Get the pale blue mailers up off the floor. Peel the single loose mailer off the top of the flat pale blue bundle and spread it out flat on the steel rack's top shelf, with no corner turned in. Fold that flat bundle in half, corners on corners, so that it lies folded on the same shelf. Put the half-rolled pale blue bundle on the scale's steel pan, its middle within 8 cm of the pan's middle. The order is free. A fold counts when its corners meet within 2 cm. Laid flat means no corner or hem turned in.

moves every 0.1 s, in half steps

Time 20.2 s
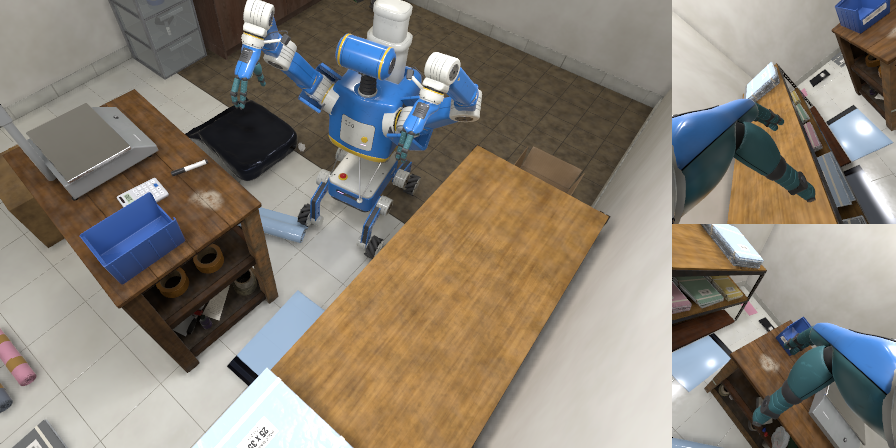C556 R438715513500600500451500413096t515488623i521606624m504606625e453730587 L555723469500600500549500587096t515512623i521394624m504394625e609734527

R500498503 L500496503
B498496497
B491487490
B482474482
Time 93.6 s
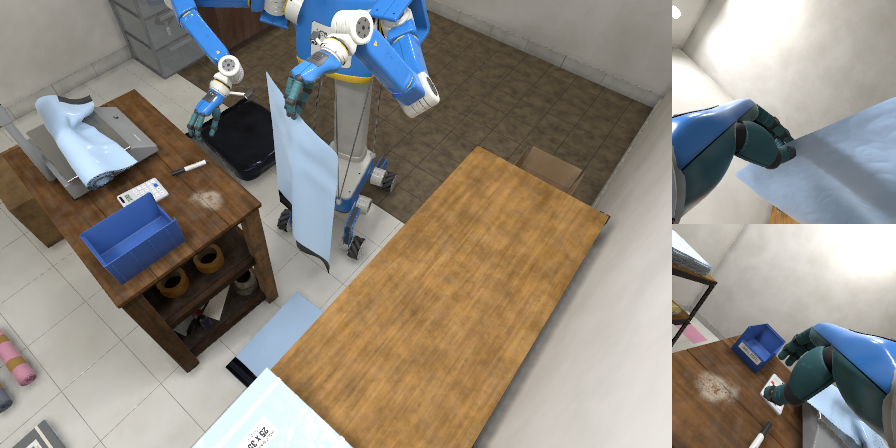C556 R397748501476590463450456425047t515516624i521578625m504578625e373682599 L479660432469585457550553569002t515459623i521445625m504439624e559694489

R510538507e502516479 L503468503
R506514503e500506492 L504486502499500501500
R503500503e502502496
L503496503
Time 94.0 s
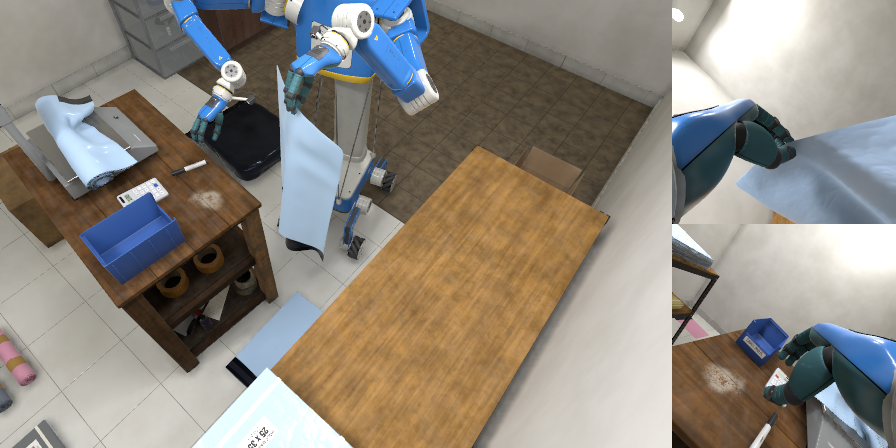C556 R398752501476591465449458425047t515516624i521578625m504578625e374684596 L479658432469585457550553568002t515459623i521445625m504439624e558692489

hold
hold
R501496501
R503494500
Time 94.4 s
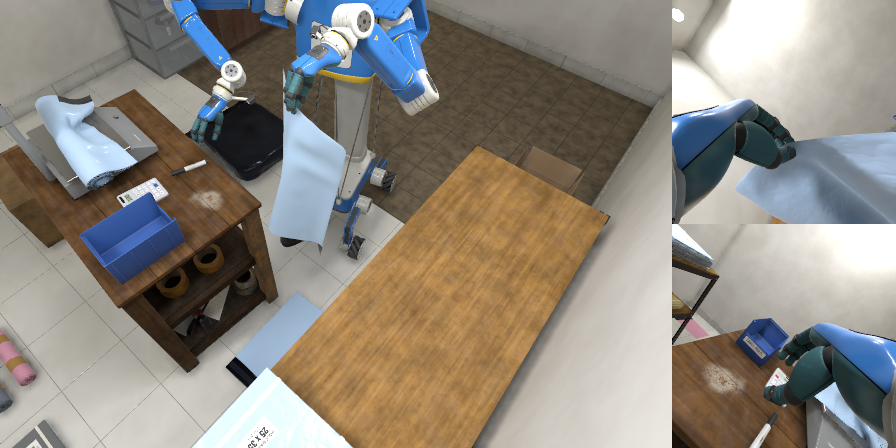C556 R398752501476591465449458425047t515516624i521578625m504578625e374684596 L479658432469585457550553568002t515459623i521445625m504439624e558692489

L503498503
R504496502
hold
hold
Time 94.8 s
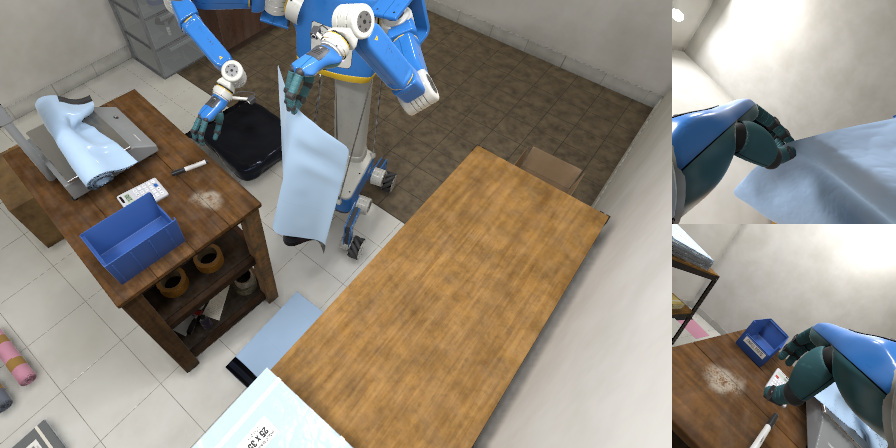C556 R399752501476591465449458425047t515516624i521578625m504578625e374684596 L479658432469585457550553568002t515459623i521445625m504439624e558692489

hold
hold
hold
hold
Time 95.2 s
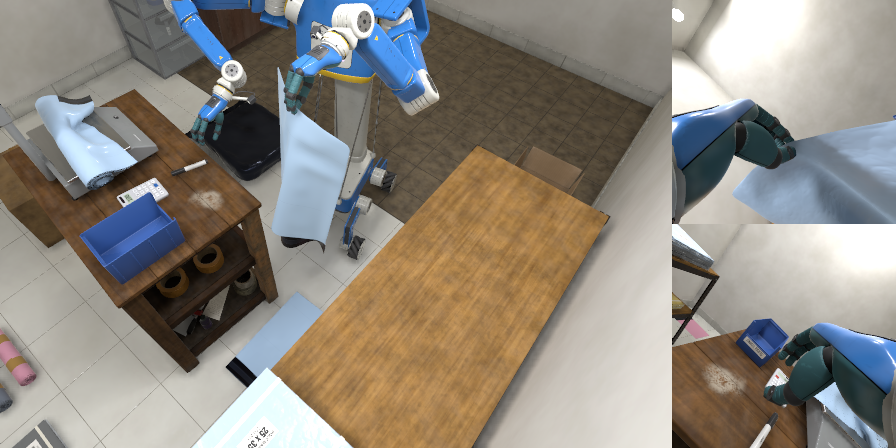C556 R399752501476591465449458425047t515516624i521578625m504578625e374684596 L479658432469585457550553568002t515459623i521445625m504439624e558692489

hold
hold
hold
hold
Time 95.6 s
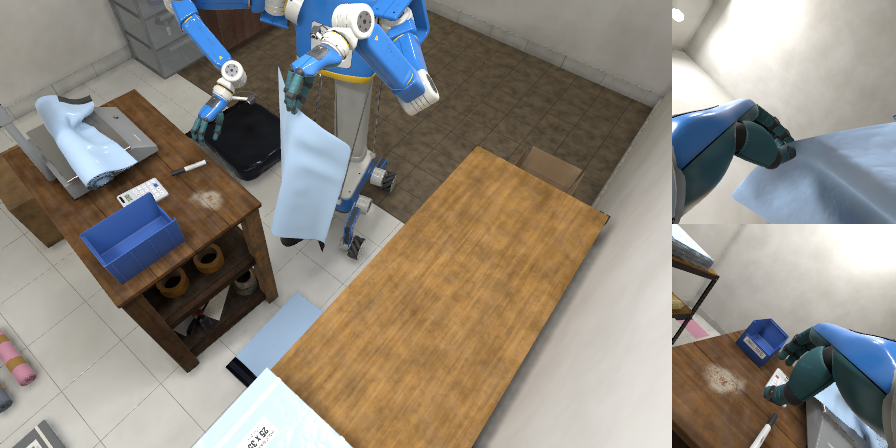C556 R399752501476591465449458425047t515516624i521578625m504578625e374684596 L479658432469585457550553568002t515459623i521445625m504439624e558692489

hold
hold
hold
hold
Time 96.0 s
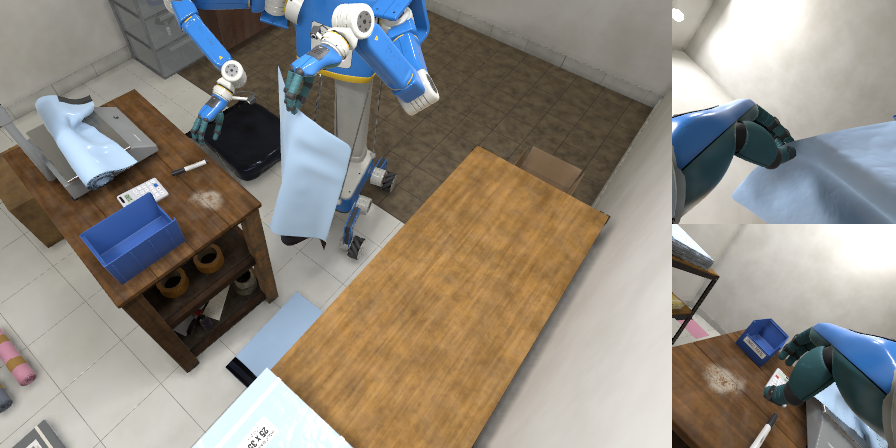C556 R399752501476591465449458425047t515516624i521578625m504578625e374684596 L479658432469585457550553568002t515459623i521445625m504439624e558692489

hold
hold
hold
hold
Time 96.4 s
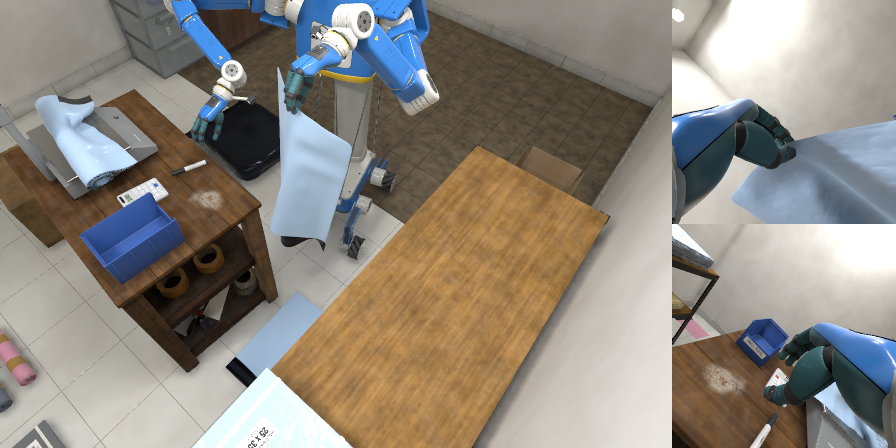C556 R399752501476591465449458425047t515516624i521578625m504578625e374684596 L479658432469585457550553568002t515459623i521445625m504439624e558692489

hold
hold
hold
hold
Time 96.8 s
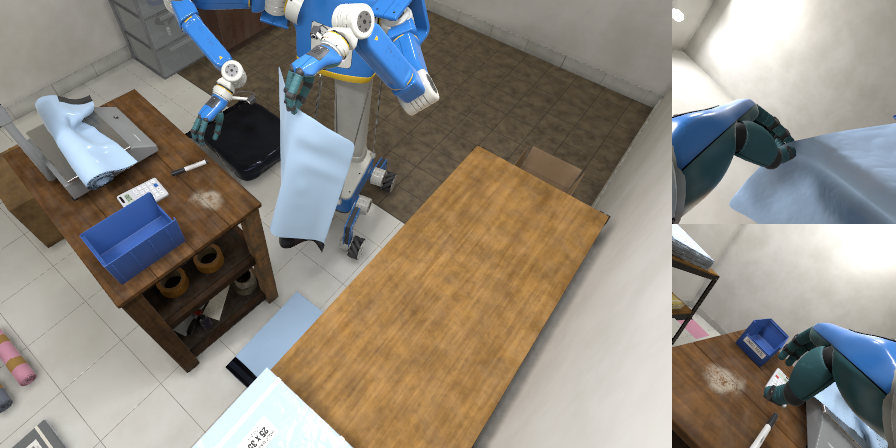C556 R399752501476591465449458425047t515516624i521578625m504578625e374684596 L479658432469585457550553568002t515459623i521445625m504439624e558692489

hold
hold
hold
hold
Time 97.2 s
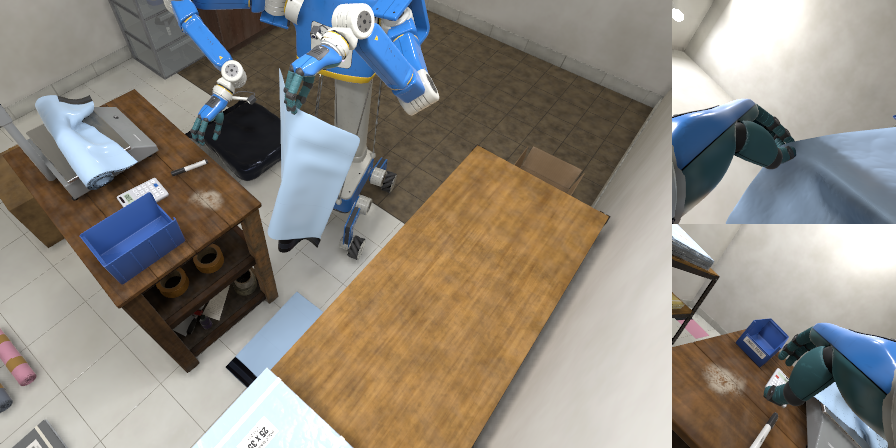C556 R399752501476591465449458425047t515516624i521578625m504578625e374684596 L479658432469585457550553568002t515459623i521445625m504439624e558692489

hold
hold
hold
hold
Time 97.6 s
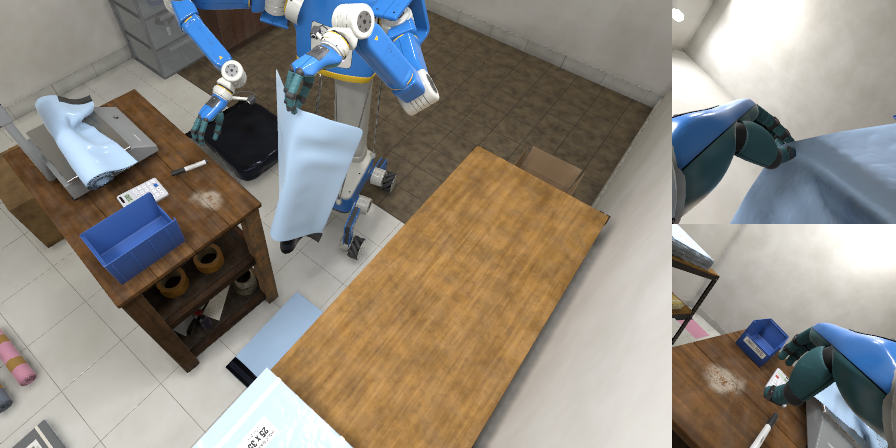C556 R399752501476591465449458425047t515516624i521578625m504578625e374684596 L479658432469585457550553568002t515459623i521445625m504439624e558692489

hold
hold
hold
hold
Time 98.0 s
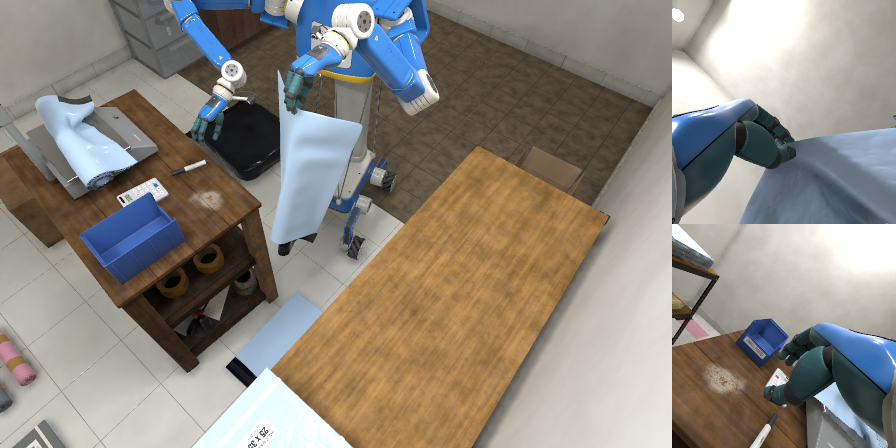C556 R399752501476591465449458425047t515516624i521578625m504578625e374684596 L479658432469585457550553568002t515459623i521445625m504439624e558692489

hold
hold
hold
hold
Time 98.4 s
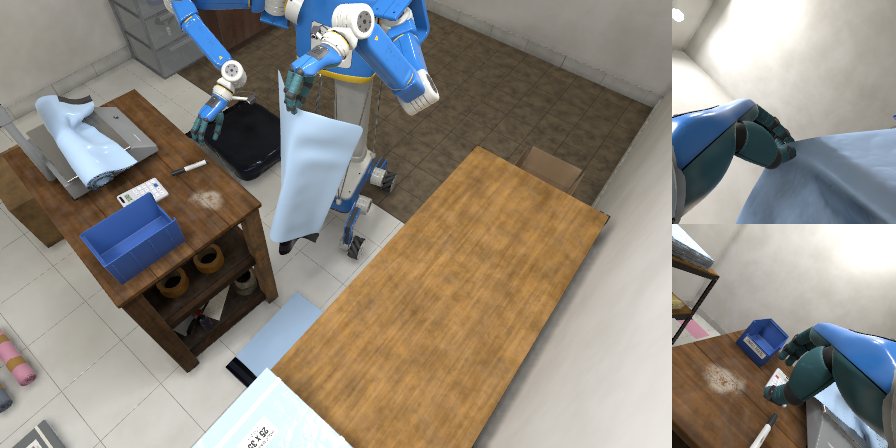C556 R399752501476591465449458425047t515516624i521578625m504578625e374684596 L479658432469585457550553568002t515459623i521445625m504439624e558692489

hold
hold
hold
hold
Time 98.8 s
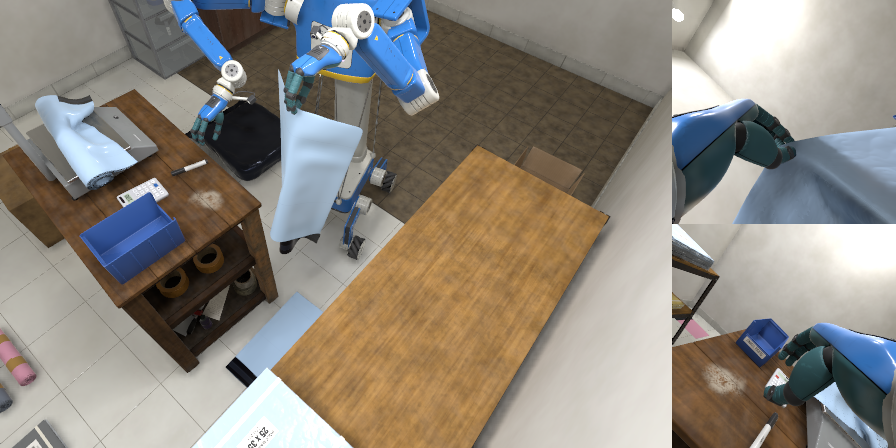C556 R399752501476591465449458425047t515516624i521578625m504578625e374684596 L479658432469585457550553568002t515459623i521445625m504439624e558692489

hold
hold
hold
hold
hold
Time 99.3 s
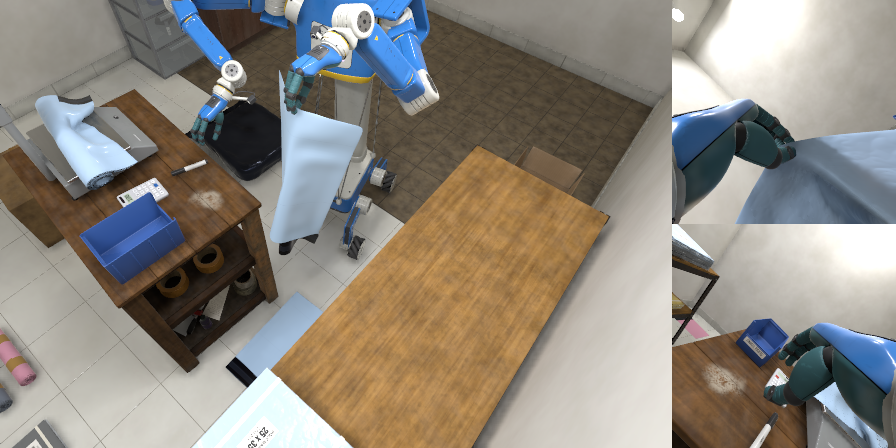C556 R399752501476591465449458425047t515516624i521578625m504578625e374684596 L479658432469585457550553568002t515459623i521445625m504439624e558692489

hold
hold
hold
hold
hold
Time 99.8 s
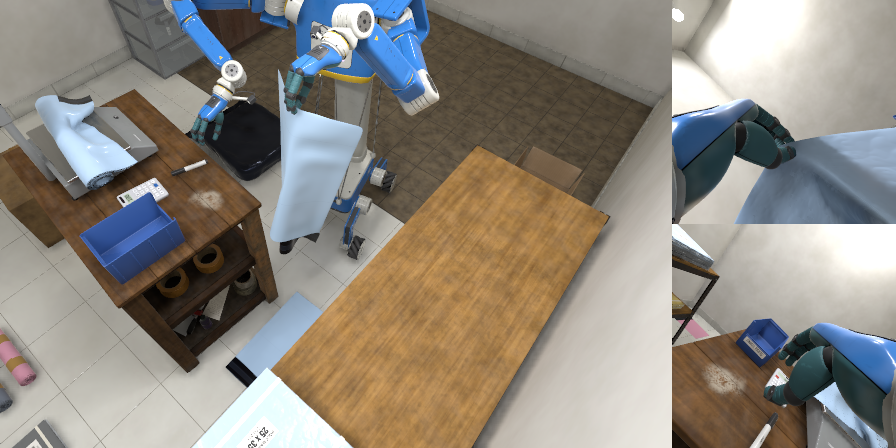C556 R399752501476591465449458425047t515516624i521578625m504578625e374684596 L479658432469585457550553568002t515459623i521445625m504439624e558692489

B503501500
B512505500
B524509499
B537514498
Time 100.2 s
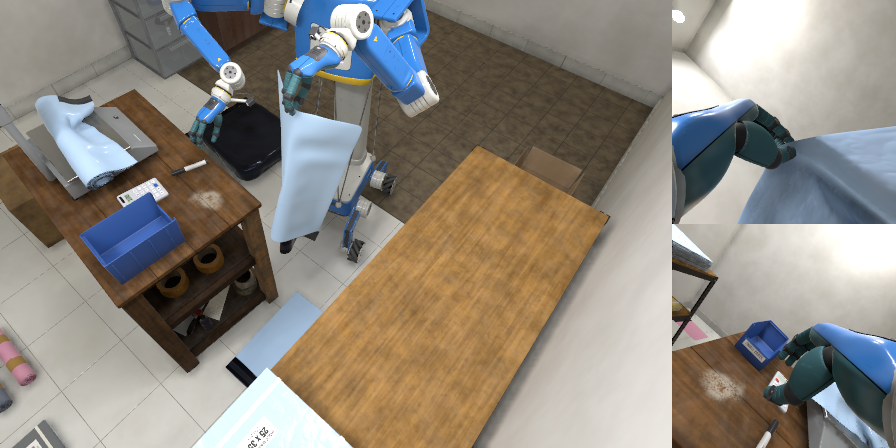C556 R398751496476590464449457425047t515516624i521578625m504578625e373684591 L478657427469584456550554568002t515459623i521445625m504439624e557692484

B547518498
B555521498
B560523498
B561523497
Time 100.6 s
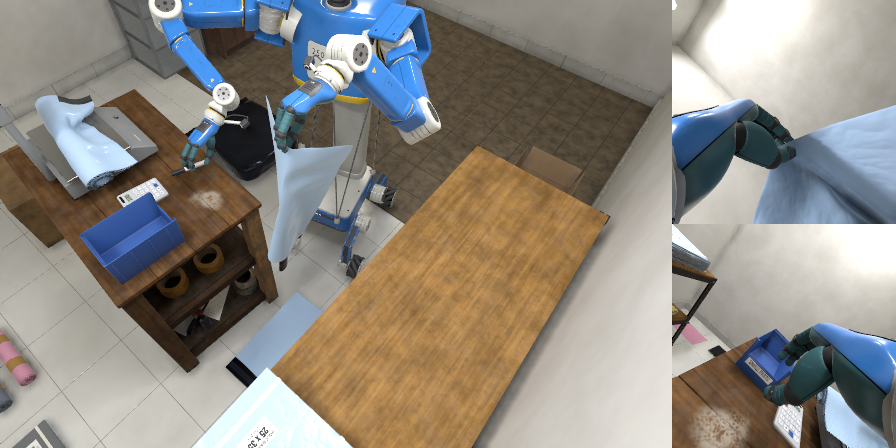C556 R396752470476591465449458425047t515516624i521578625m504578625e372684569 L476658401469585457550553568002t515459623i521445625m504439624e555692461

B559522497
B555520498
B547517499
B536513499
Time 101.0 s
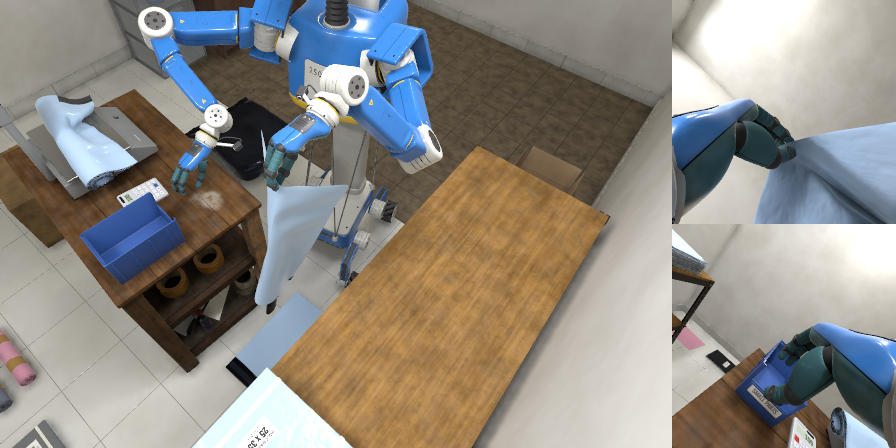C556 R394752448476591466448458425047t515516624i521578625m504578625e370684546 L473659377468585457551553568002t515459623i521445625m504439624e553692436

B523508499
B510504499
hold
hold
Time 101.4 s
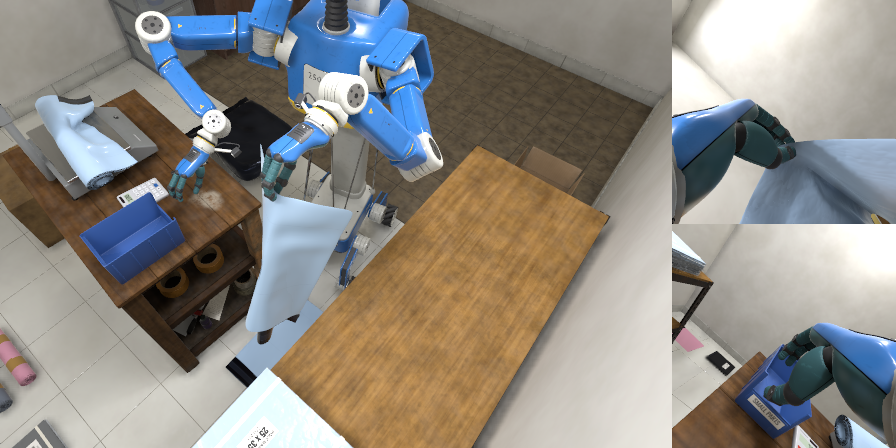C556 R393751445476591465448458426047t515516624i521578625m504578625e369684540 L473658374468585457551553568002t515459623i521445625m504439624e552692430

hold
hold
hold
hold
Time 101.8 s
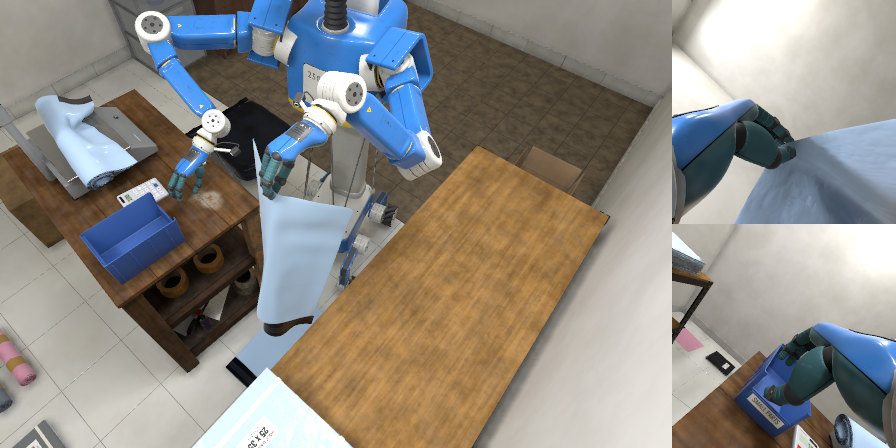C556 R393752445476591465448458426047t515516624i521578625m504578625e370684540 L472658374468585457551553568002t515459623i521445625m504439624e552692430

hold
hold
hold
hold
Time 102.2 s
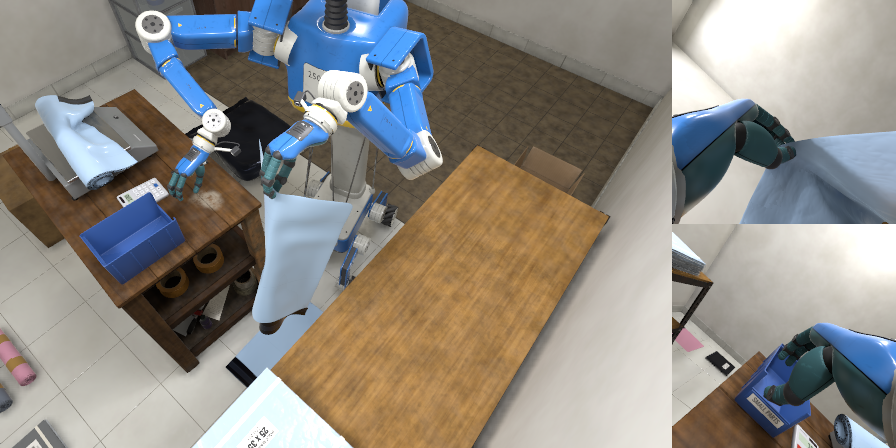C556 R393751445476591465448458426047t515516624i521578625m504578625e370684540 L472658375468585457551553568002t515459623i521445625m504439624e552692430

hold
L523498487
L548498472500498500500
L569500457500496500500
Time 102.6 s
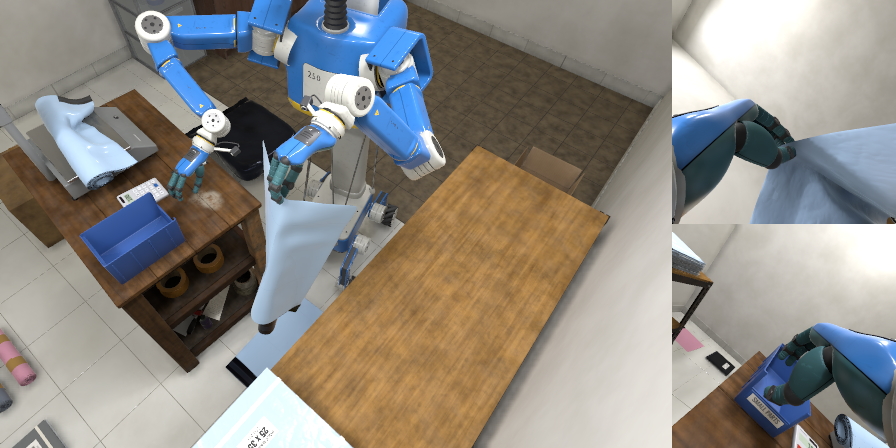C556 R393752445476591465448458426047t515516624i521578625m504578625e370684540 L477658371469585457551553568002t515459623i521445625m504439624e554693430

L577500450500496500500
L578500446500496500500
L578500446500496500500
L578500446500496500500
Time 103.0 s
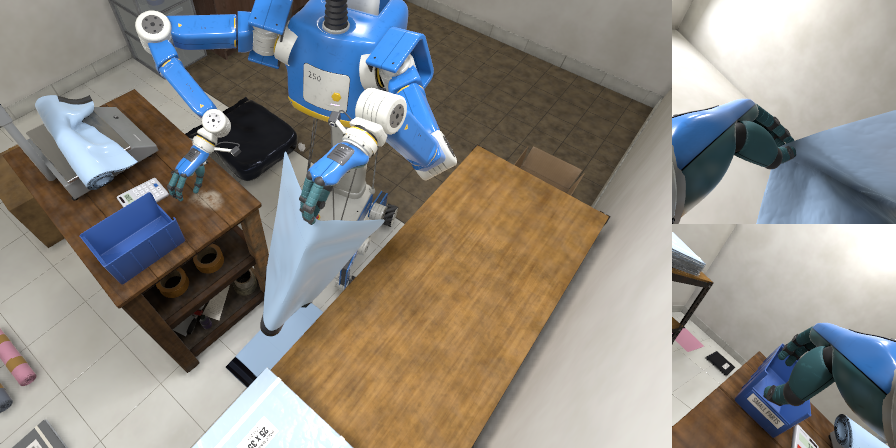C556 R393752445476591465448458426047t515516624i521578625m504578625e370684540 L493659360470585456549553569002t515459623i521445625m504439624e561693431

L580500448500494500500
L578500449
L580498448499496501500
L578500449499496501500
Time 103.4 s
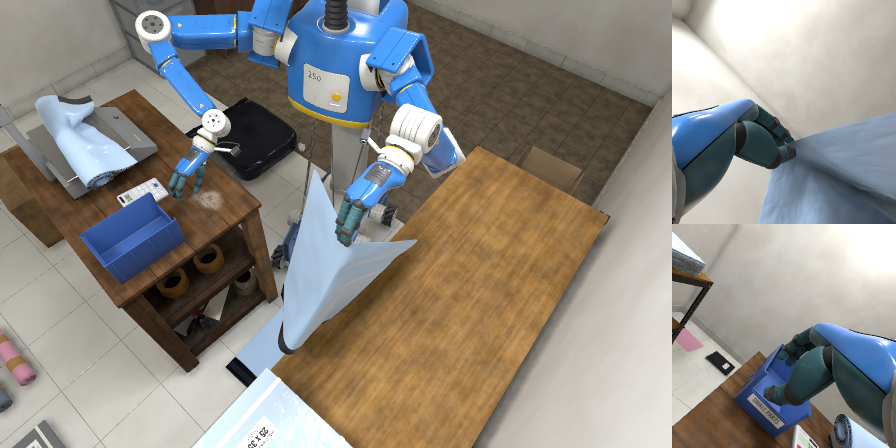C556 R393752445476591465448458426047t515516624i521578625m504578625e370684540 L508659349471585456547553571002t515459623i521445625m504439624e566692432

L578500449500494500500
L577500447
L575498449499496499500
L577500450499496499500
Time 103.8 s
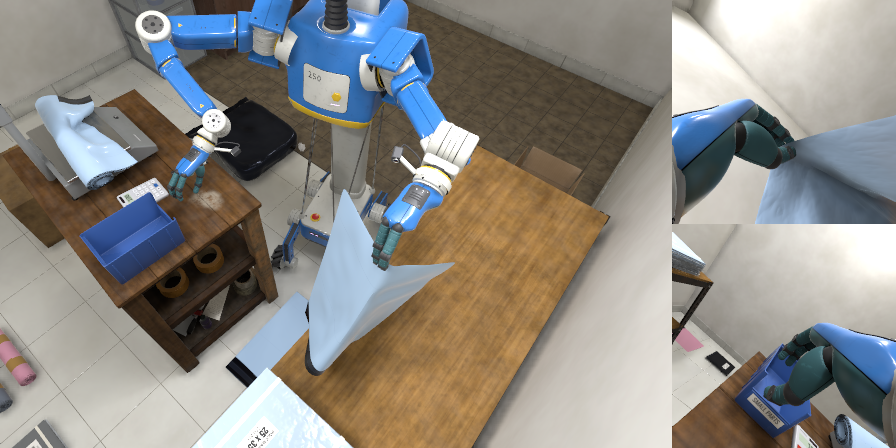C556 R393752445476591465448458426047t515516624i521578625m504578625e370684540 L524660338472585455545553572002t515459623i521445625m504439624e568689433

L577498450499494501500
L568500456
L558498462499496499500
L546498470
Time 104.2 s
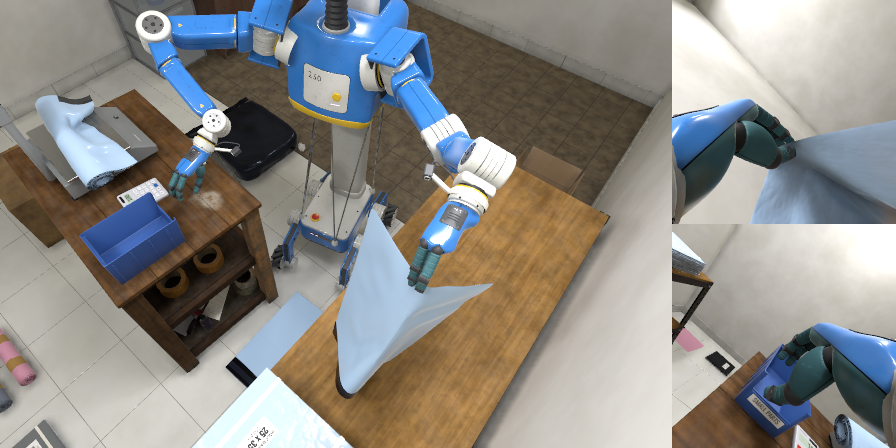C556 R393752445476591465448458426047t515516624i521578625m504578625e370684540 L537661329473585454543553573002t515459623i521445625m504439624e567682433

L536496477499496499500
L520498487
hold
L500498503500500500500
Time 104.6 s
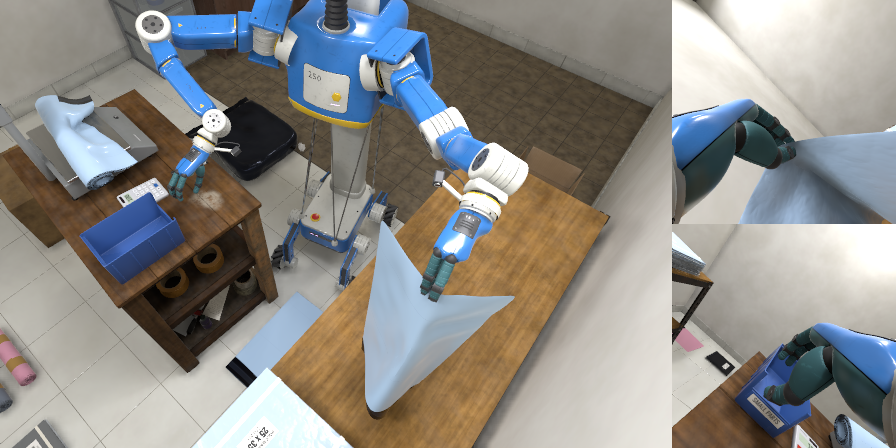C556 R393752445476591465448458426047t515516624i521578625m504578625e370684540 L541661326474585454542553574002t515459623i521445625m504439624e565677434

hold
hold
hold
hold
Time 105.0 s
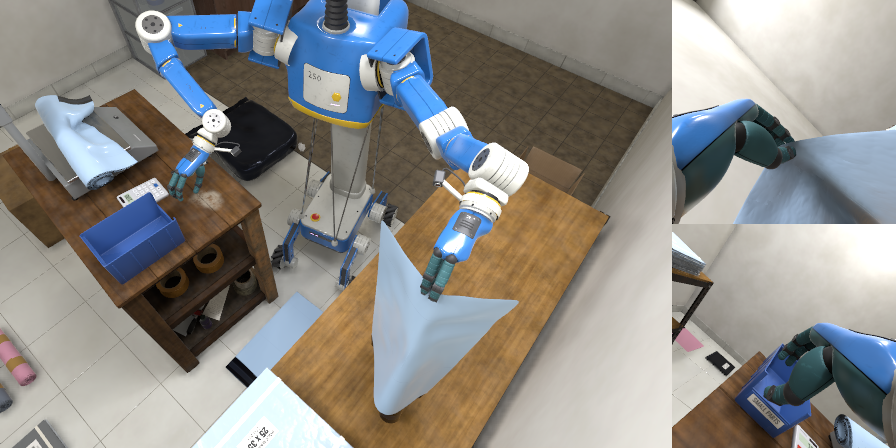C556 R393752445476591465448458426047t515516624i521578625m504578625e370684540 L541661326474585454542553574002t515459623i521445625m504439624e565677434

hold
L497496506
hold
hold
